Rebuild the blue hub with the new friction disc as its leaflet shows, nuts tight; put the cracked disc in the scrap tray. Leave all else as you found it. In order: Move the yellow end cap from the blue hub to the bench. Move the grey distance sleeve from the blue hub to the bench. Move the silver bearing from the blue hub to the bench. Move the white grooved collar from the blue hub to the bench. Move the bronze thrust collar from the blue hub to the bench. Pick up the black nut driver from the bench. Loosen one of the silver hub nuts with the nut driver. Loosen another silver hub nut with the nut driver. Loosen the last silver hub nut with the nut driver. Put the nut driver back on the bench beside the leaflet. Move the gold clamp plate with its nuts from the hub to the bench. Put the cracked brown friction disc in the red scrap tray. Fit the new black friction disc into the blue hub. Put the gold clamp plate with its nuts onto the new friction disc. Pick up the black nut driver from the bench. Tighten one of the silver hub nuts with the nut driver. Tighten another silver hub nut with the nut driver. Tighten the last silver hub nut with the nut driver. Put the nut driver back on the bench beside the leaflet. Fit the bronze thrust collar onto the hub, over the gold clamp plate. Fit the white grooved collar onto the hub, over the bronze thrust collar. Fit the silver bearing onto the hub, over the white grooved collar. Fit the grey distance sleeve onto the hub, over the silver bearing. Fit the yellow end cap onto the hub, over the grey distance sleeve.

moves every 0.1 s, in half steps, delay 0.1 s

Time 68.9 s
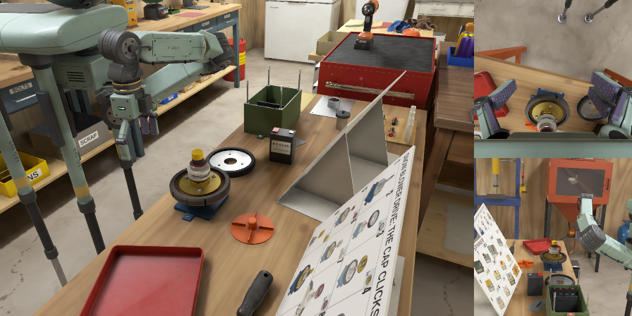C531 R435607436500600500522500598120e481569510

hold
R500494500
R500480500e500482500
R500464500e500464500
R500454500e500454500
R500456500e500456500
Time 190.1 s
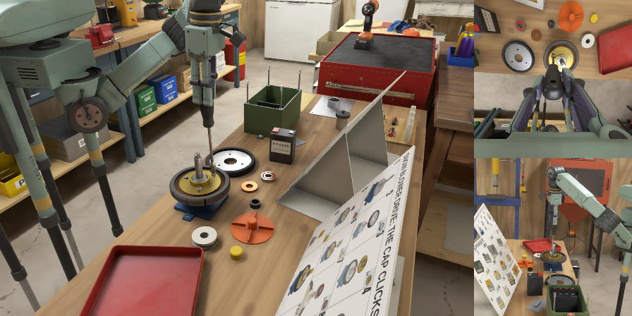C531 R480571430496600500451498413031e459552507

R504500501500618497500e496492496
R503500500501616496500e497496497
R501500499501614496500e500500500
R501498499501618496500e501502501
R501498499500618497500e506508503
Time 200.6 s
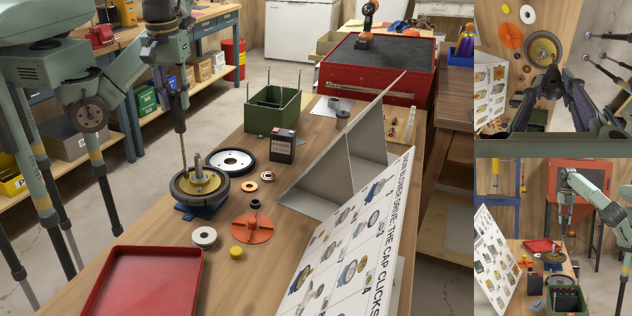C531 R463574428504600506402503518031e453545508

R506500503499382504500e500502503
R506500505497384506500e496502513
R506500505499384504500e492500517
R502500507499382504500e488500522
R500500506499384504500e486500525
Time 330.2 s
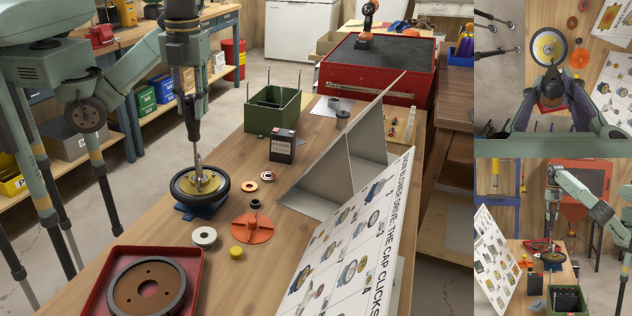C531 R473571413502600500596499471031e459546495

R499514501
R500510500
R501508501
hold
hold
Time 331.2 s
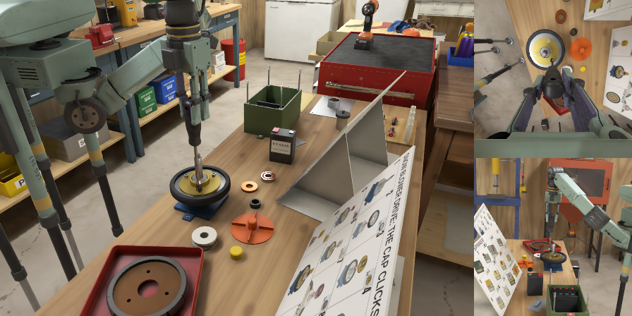C531 R474574413502600499572498431031e464554494

R501500499500618500500e503504497
R501500499501620501500e501502499
R499500499500618500500e501502499
R499500499500618500500e501500499
R500500500500620500500e500498497
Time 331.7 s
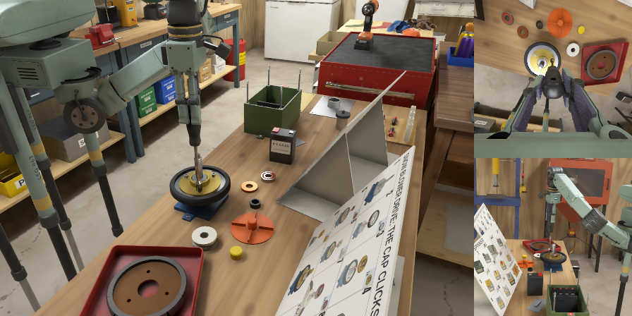C531 R474574413501600498471498404031e466556493

R500500500501616501500e500498497
R500500500501618501500e498498496
R497500500500618500500e498496496
R497500500501618499500e497494497
R497500500501618499500e497492497
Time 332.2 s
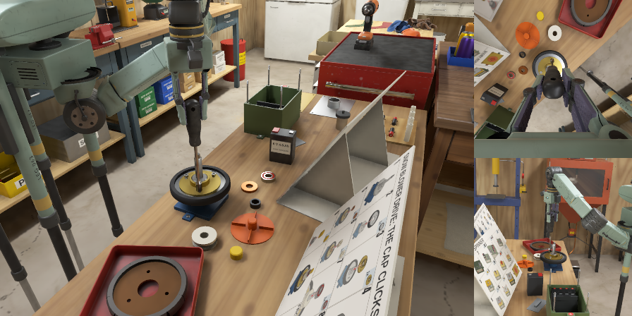C531 R473574413498600498401498483031e466556492

R499500501503618500500e497494497
R499500501503616500500e496492496
R499500501503618500500e496492499
R500500503503616500500e496494499
R500500503500616500500e497496500
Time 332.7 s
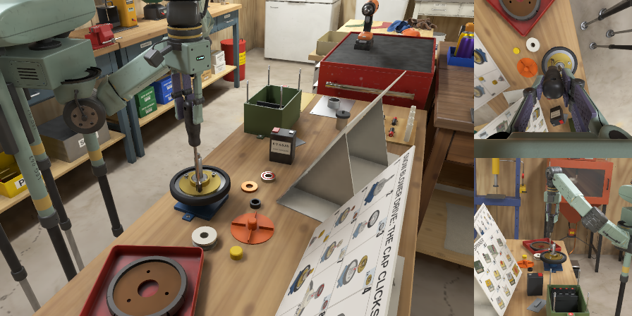C531 R473574413498600500432499574031e465555492

R501500501501616499500e497496500
R500498500501618499500e499496499
R500498500501616499500e499498499
R500498503501620499500e499498501
R500500503501618499500e500500503
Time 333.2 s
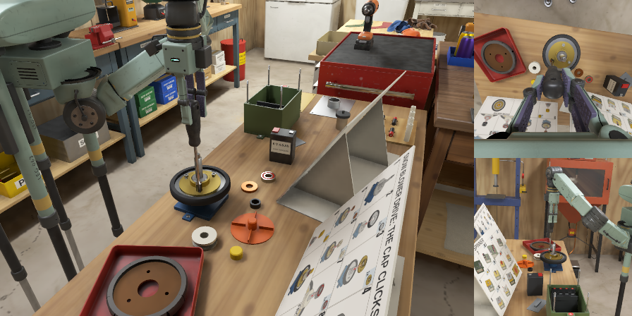C531 R473574413500600502545499589031e465554492

R501498501501610499500e500500503
R501492501503566500500e494492500
R501486501501506499500e489482501
R499488501501446499500e478468507
R497494500501404499500e468456512
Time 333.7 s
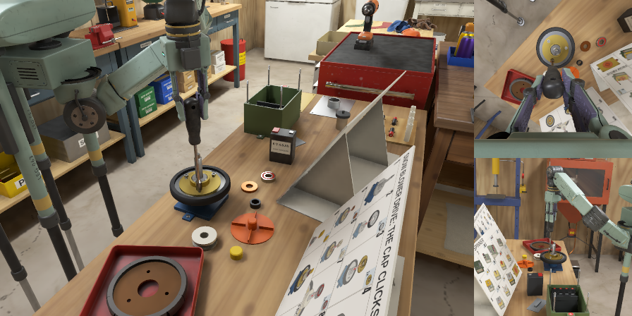C531 R473573413501600501592499540031e464553493

R499498499500386500500e472464510
R500498497499386499500e488484505
R500500497499384499500e497498500
R500500497500384500500e500502500
R501498499499382501500e500502500
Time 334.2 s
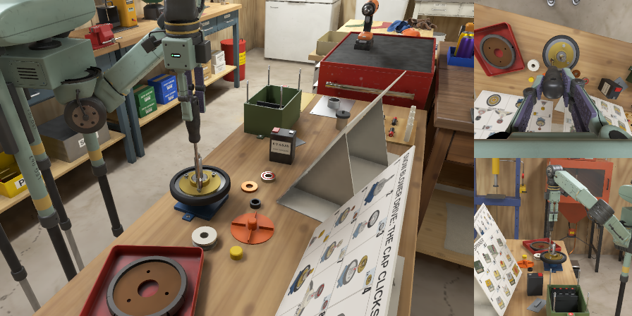C531 R473572413500600502516498599031e459546494

R500498497499384501500e501500501
R501500499500382500500e500502503
R501500499500384500500e500500503
R501500499500384500500e500500503
R500498500500384500500e500500503
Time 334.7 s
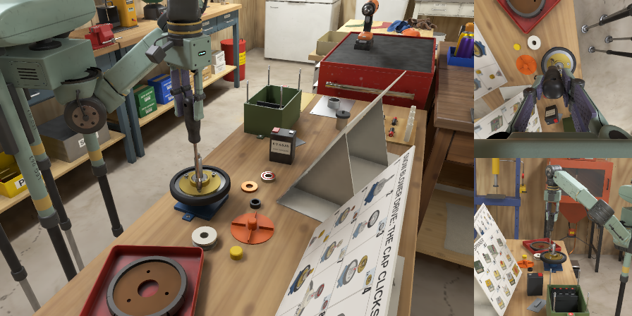C531 R473572412498600500419498559031e459546494

R501500501500384500500e499502504
R503500500500382500500e499500504
R501500501500382500500e500500503
R501498501500382500500e500500503
R501498501500382500500e499500501
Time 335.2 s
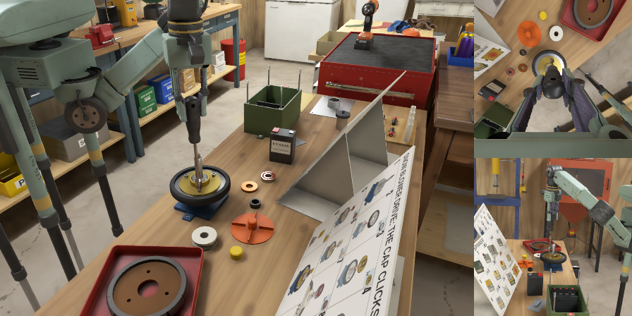C531 R473572412499600498410498456031e459546495

R501498501500384500500e499498501
R501500501500384500500e499498501
R500500503500382500500e500500500
R499500501501382501500e500500500
R499500501501384501500e500500497
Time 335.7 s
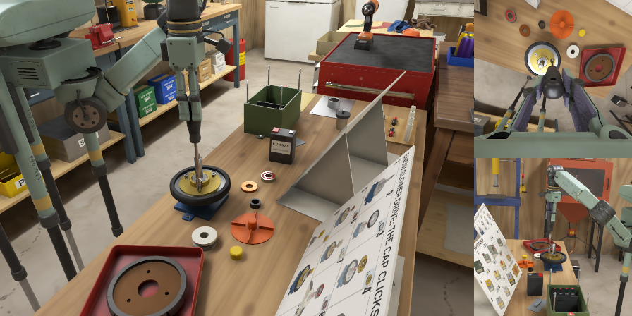C531 R474572413501600498499498400031e458546496

R499498501500380500500e500500497
R499498501500380500500e501500499
R499500501500384500500e501500499
R499502501500394500500e503502497
R499508501500432500500
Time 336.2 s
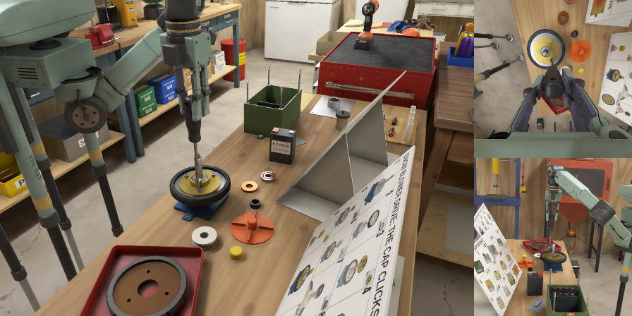C531 R474572413502600500588498453031e459546496

R500512500501476501500
R500510500
hold
hold
R503510500501550501500e522530493
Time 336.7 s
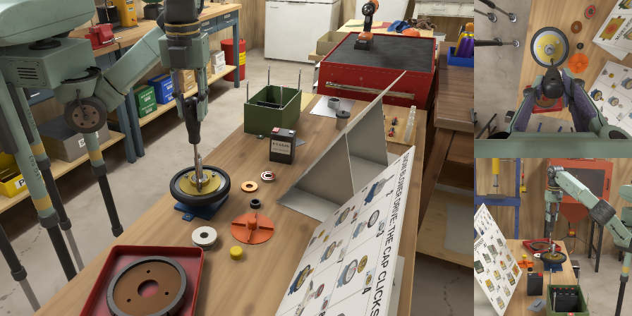C531 R473573413502600500598498483031e458546496

R503508500501600501500e539552487
R504508498501616501500
R501508499500620503500e525538490
R501508499500620503500e511520497
R501508499500620503500e506512500
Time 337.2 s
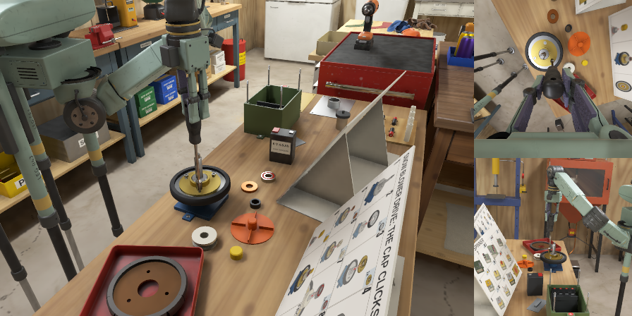C531 R474573413502600499557498418031e465554493

R501508499501620501500e506508500
R500508500501620501500e504506501
R500508500501620501500e503504500
R500508500501620501500e501504499
R500508500501618501500e501502499
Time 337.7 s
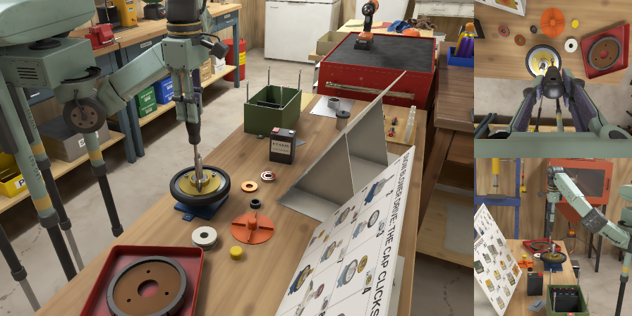C531 R474573413501600498451498413031e466556493

R500508500501620501500e500500497
R500508500501622501500e500498497
R500508500503620500500e500498497
R499508501503620500500e499496499
R499508501503622500500e497496500
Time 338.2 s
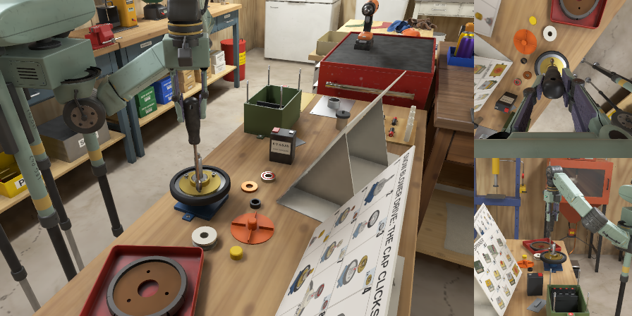C531 R473573412499600498400499503031e466555492

R499508501503620500500e497496500
R501508501501620501500e497498500
R501508501501618501500e499498501
R501508501501618499500e499498501
R501508501501622499500e499500501
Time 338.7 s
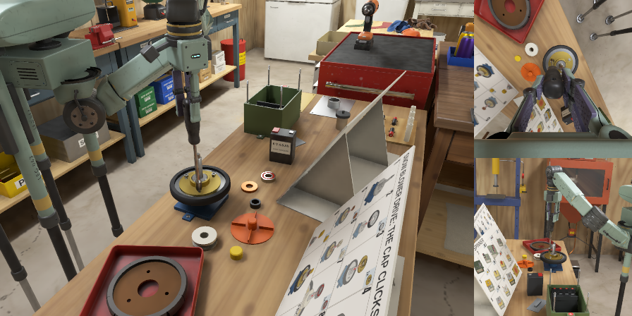C531 R473573413498600500458499591031e465554492

R503508503500622500500e500502503
R503508503500620500500e499500504
R501508501500620500500e500502503
R503508500500620500500e503504503
R503506500500614500500e502504504
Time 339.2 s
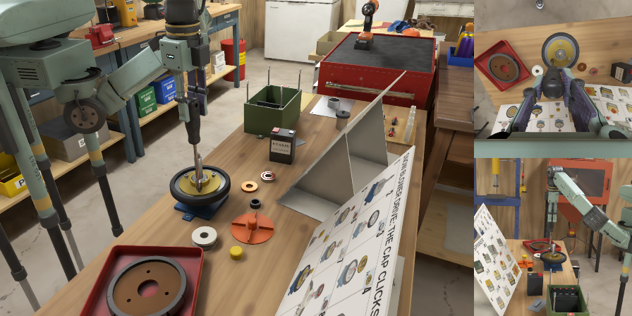C531 R473573413500600501562499578031e464554492

R501500501500568500500
R500494500500508500500e492488503
R500492500500450500500e479468508
R497494500500406500500e468454512
R499498499500386500500e474464508
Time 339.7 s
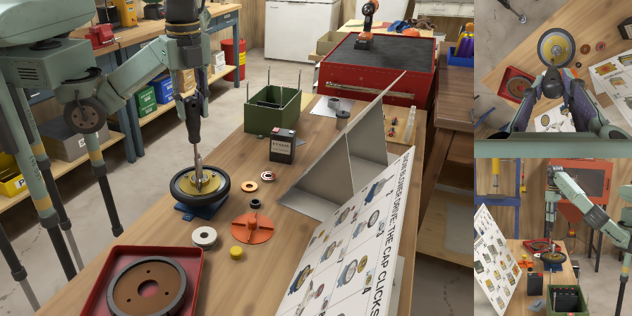C531 R473572413501600502585498552031e462551493

R500498497500384500500e487484502
R500500497500382500500e499498499
R500500497500384500500e501502499
R500500497500384500500e501502499
R500500497500384500500e500500500
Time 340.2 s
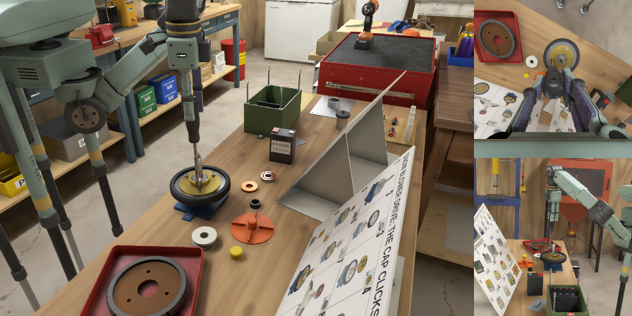C531 R473572413499600502493498600031e459546494

R501500499500384500500e501500501
R503498500500384500500e500500503
R503500500500382500500e500500503
R501500499500382500500e499500501
R501500499500384500500e500500503
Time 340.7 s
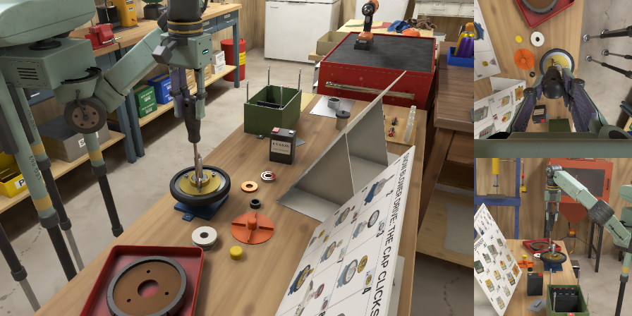C531 R473572412498600500408498540031e459546494

R501498501501384499500e500500503
R503498503501384499500e500500503
R503500503500384500500e497500503
R501500501500384500500e499500504
R501500501500382500500e500500503
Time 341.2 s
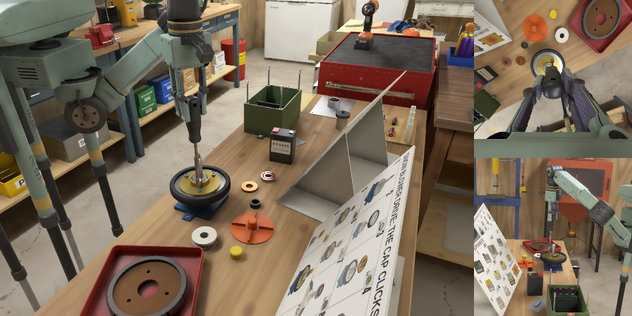C531 R474572413500600499422499437031e459546495

R501500501500382500500e499500501
R500500503500384500500e499500501
R499498501500384500500e499500501
R499498501500384500500e500500500
R499500501500382500500e500500500
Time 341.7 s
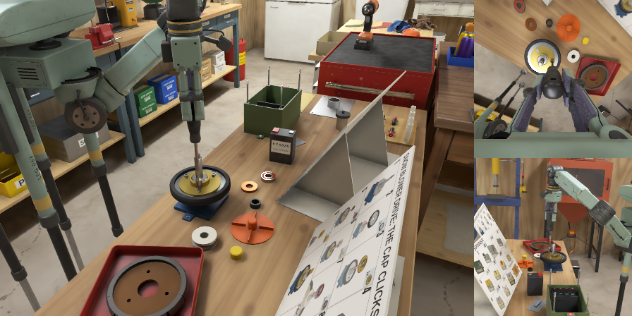C531 R474572413501600499521499402031e458546496

R497500503500384500500e501500499
R497500503500386500500e501500499
R499500501500390500500e503502497
R500506500500432500500
R499514499500474500500
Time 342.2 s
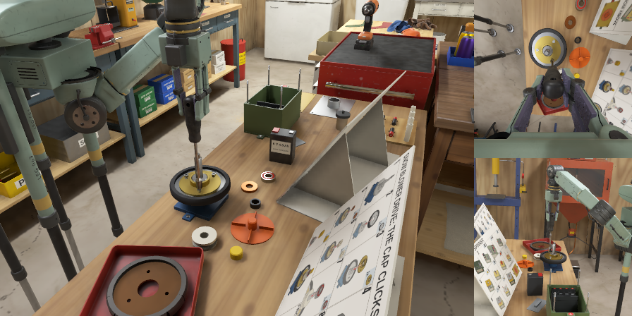C531 R473572414502600500596498471031e459546496

hold
R500508500
hold
hold
R501508499500550503500e522530493
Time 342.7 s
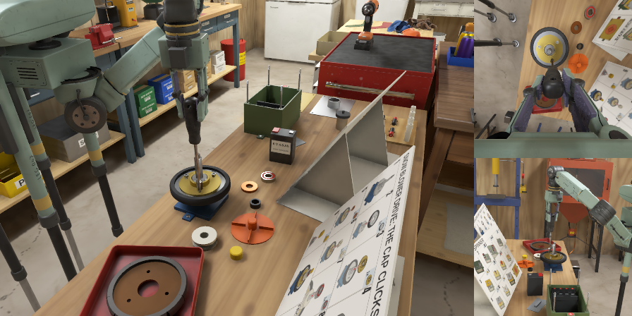C531 R473573414503600500598498483031e458546496

R504508498500600503500e539552487
R504508498500620503500e540556482
R501508499500620503500e526540489
R501508499501618501500e512520495
R501508499501620501500e507512498
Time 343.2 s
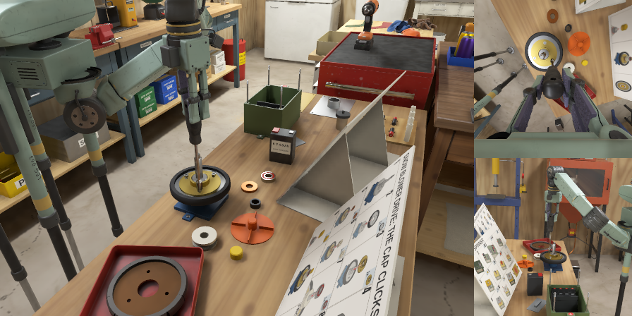C531 R474573413502600499557498418031e465555493

R501508499501622501500e506510500
R501508499501620501500e503506500
R501508499501620501500e501502499
R500508500501620501500e501502499
R499508499501620501500e501500499
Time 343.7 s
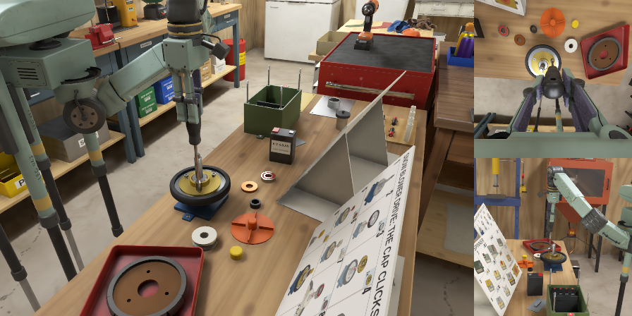C531 R474573413501600498462498408031e466556492

R499508499503618500500e500498497
R500508500503620500500e500498497
R500508500501620501500e499500499
R499508501501620501500e499498499
R499508501501622499500e497496500
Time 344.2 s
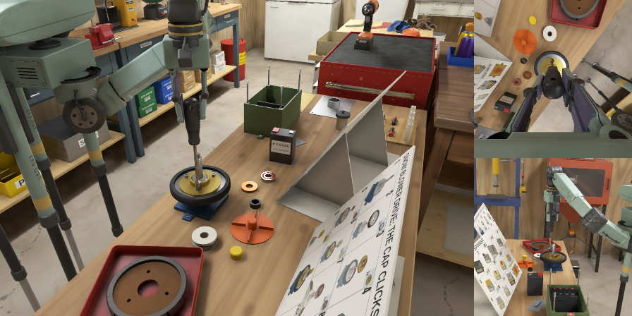C531 R473573412498600499400498503031e466555492

R499508501501620499500e499496501
R501508501500620500500e497496500
R501508501500622500500e499498501
R501508501500620500500e499500501
R501508501500620500500e500500503
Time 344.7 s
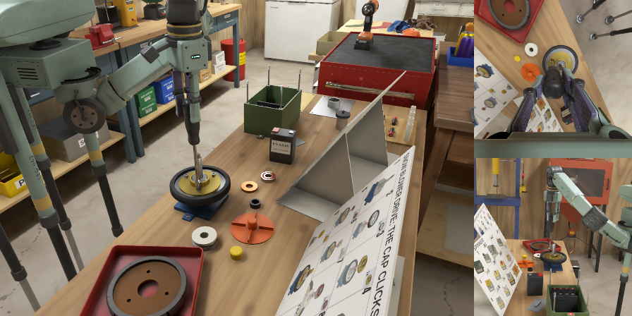C531 R473573413498600501459499591031e465554492

R501508501500620500500e499500504
R501508501500622500500e500502506
R501508501500620500500e500504506
R503508503500622500500e503506506
R504506501500610500500e502506504
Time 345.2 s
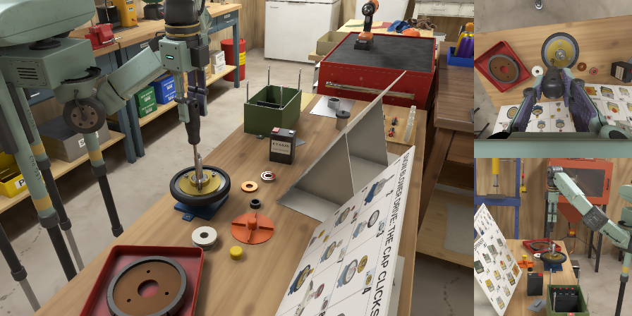C531 R473573413500600502564498577031e464554492

R503500500500564500500e497496503
R500494500500510500500
R497492500500450500500
R497494500500406500500e467456513
R499498499500388500500e471462511
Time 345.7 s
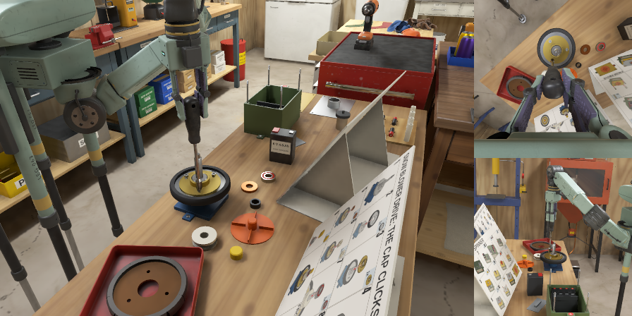C531 R473572413501600502585498553031e463551493

R500498497500386500500e486484504
R500498497500382500500e499496499
R500500497500384500500e501500499
R500500497500382500500e501502499
R501500496500384500500e500502500
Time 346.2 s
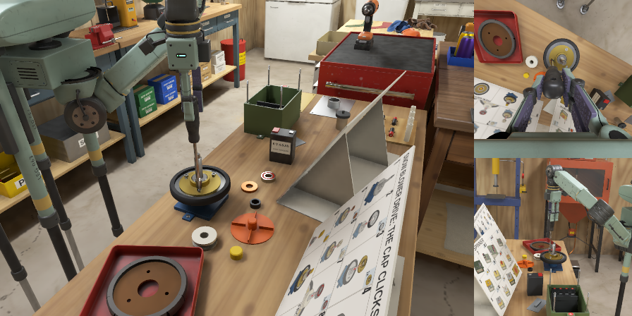C531 R473572413499600502494498600031e459546494

R503500497500384500500e500500500
R501500499500382500500e500500503
R503500500500382500500e500502503
R503500500500384500500e500500503
R503500500500382500500e500500503
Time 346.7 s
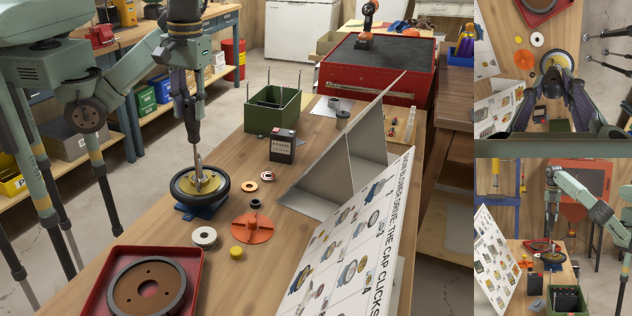C531 R473572412498600500409498541031e459546494

R503498500501382499500e500500503
R501498501501384499500e499500501
R501500501500382500500e499500504
R503500503500382500500e499500504
R503498503500382500500e500500503
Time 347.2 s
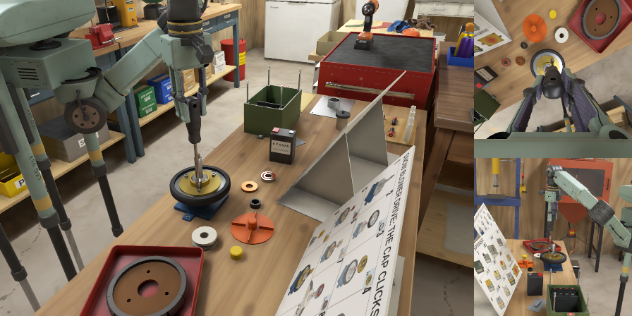C531 R474572412500600499422499437031e459546495

R500500503500384500500e499500501
R500500503500384500500e499500501
R500500503500382500500e499500501
R499498501500382500500e500498500
R497498503500384500500e500500500
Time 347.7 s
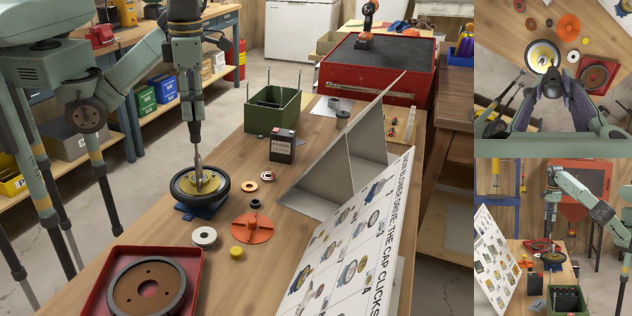C531 R474572413501600499521498402031e458546496

R497500503500382500500e501500499
R499500501501382501500e501500499
R497500500501388501500e501500496
R497508500500432500500
R499514501500476500500
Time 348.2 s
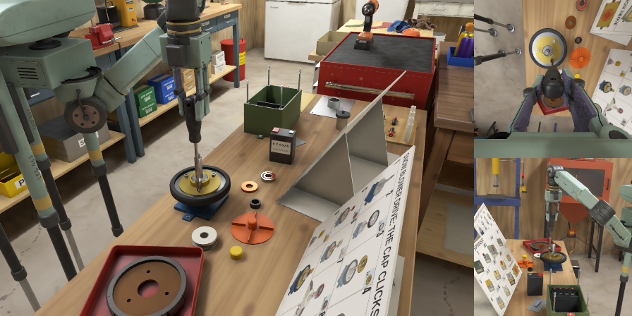C531 R474572414501600501596499472031e459546495

hold
R500508500
R501508499
hold
R501508499501508501500e510512498
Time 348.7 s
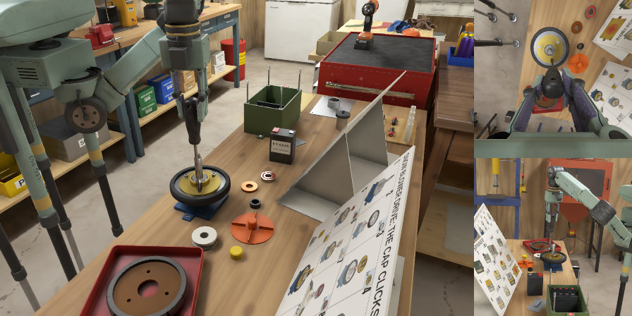C531 R473573414502600500598498483031e458546496

R503508500500550500500e524530495
R504508498500594500500e533546490
R504508498500614503500e536552484
R503508497499622501500e528542487
R503508497499622501500e515524495
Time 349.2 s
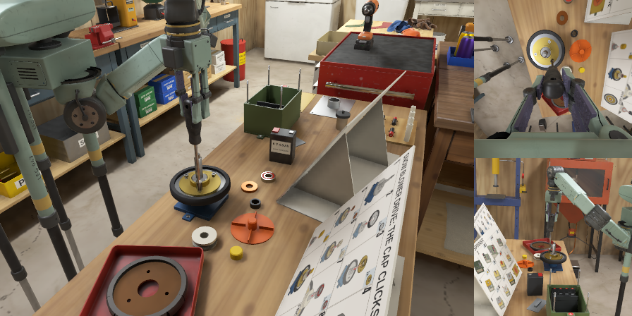C531 R474573413502600500574498433031e464553494

R503508497500622500500e507512498
R501508496501622501500e504508498
R500508497501622501500e503506500
R500508497501620501500e503504500
R499508499501622501500e503504500
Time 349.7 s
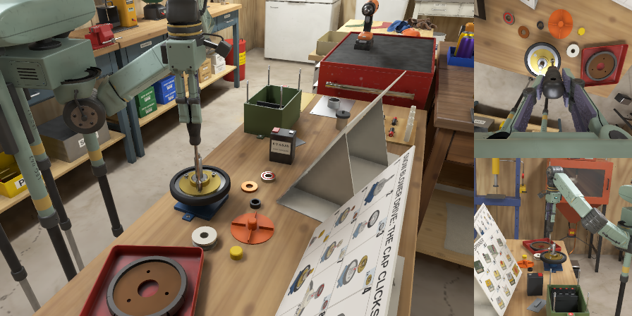C531 R474573413501600498473499404031e466556492

R500508500501618501500e501502499
R500508500501620501500e500500500
R500508500501620501500e499498499
R499508499501620501500e499498499
R497508500503622500500e499498499
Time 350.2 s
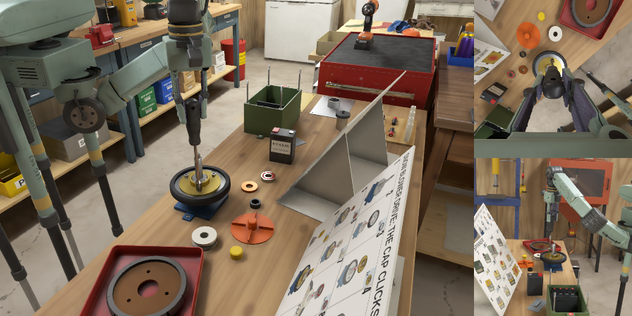C531 R473573412499600498402499481031e466556492

R499508501503620500500e499498499
R499508501501622501500e499498501
R500508503501620501500e499498501
R500508503500620500500e497498503
R500508503500622500500e497498503
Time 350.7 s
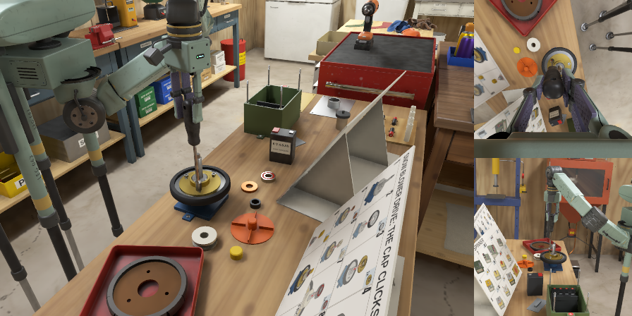C531 R473573412498600500431499572031e465555492

R500508503501620499500e499498501
R500508503500622500500e500500503
R503508503500618500500e502502504
R503508503500622500500e502504504
R504508501500622500500e502504504
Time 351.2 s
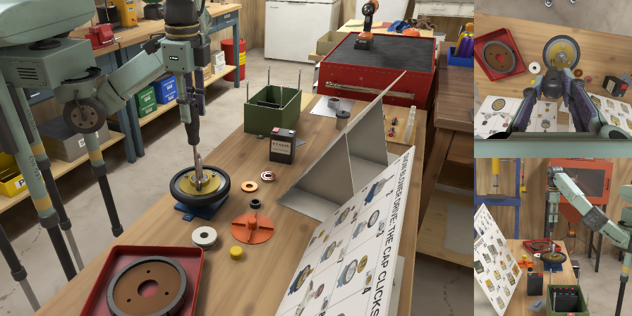C531 R472573413500600501544499590031e465554492

R504506501500610500500e502504504
R504500501500564500500
R501494501500508500500e490486502
R500492500500450500500e476466508
R497494497500406500500e468454512
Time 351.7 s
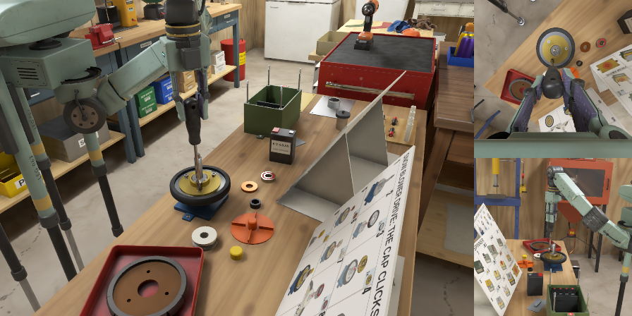C531 R473573414501600501591499541031e464553493

R497498497500386500500e474462508
R499500499500384500500e487484502
R500498497500384500500e497498500
R500498497500382500500e500500497
R500500497500384500500e501500499
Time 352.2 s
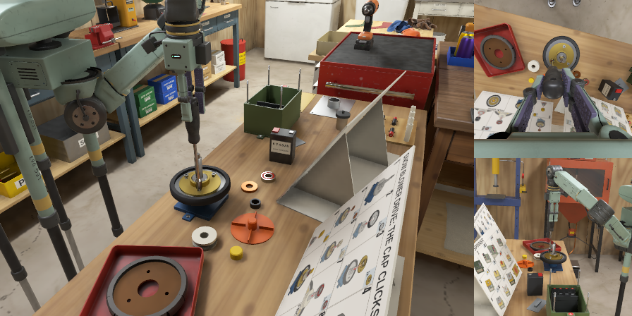C531 R473572413499600502515498599031e459546494

R501500496500384500500e501502499
R503500497500382500500e500500500
R503500497500382500500e501500501
R503500500500382500500e500500503
R503500500500384500500e500500503
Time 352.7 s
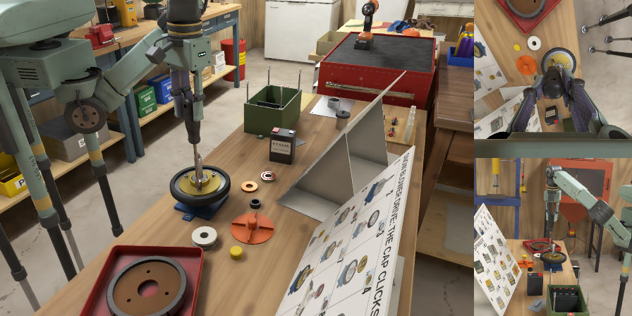C531 R473572412498600500419498559031e459546494

R503500500501382499500e499500501
R503498500501382499500e499500501
R501498501500384500500e499500504
R503498503500384500500e499500504
R503500503500384500500e499500504
